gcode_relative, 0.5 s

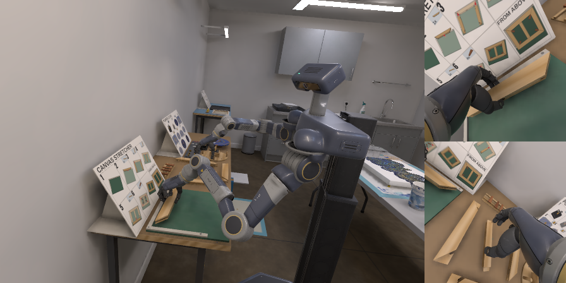R 533 -202 141, -1 0 -100, 98 19 -1, 65, tips 15 6 124, 24 86 125, 6 87 125, -10 40 66, -22 39 59. L 583 147 45, 5 1 -100, -98 -19 -5, 34, tips 15 -20 124, 23 -69 125, 6 -70 125, -11 -43 56, -22 -41 51. Base. Camera 216 971 626, 22 -93 -31, -96 -26 9

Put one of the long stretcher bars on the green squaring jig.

T1 G91 G1 X0.0 Y0.0 Z0.0 A0.0 B0.0 C0.0 S65.4
T2 G91 G1 X7.4 Y0.1 Z-16.1 A0.1 B-2.0 C0.5 S19.0
